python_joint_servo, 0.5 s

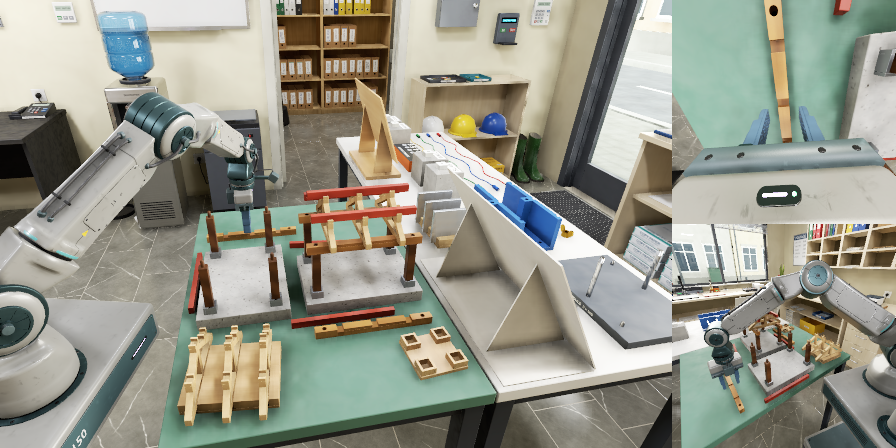R joints -53 52 29 76 -27 59 71, 278 583 44, 0 0 -100, 26 -97 0, 42. Torso joints 525. Base. Camera 606 -452 637, -6 87 -49, 100 7 0
arm.servo_j([-0.917, 0.916, 0.513, 1.320, -0.471, 1.021, 1.245])
arm.gripper.move(0.042)
torso.move(0.525)
base.move(0.000, 0.000, 0.000)

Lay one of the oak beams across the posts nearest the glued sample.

arm.servo_j([-0.910, 0.962, 0.524, 1.326, -0.513, 0.984, 1.261])
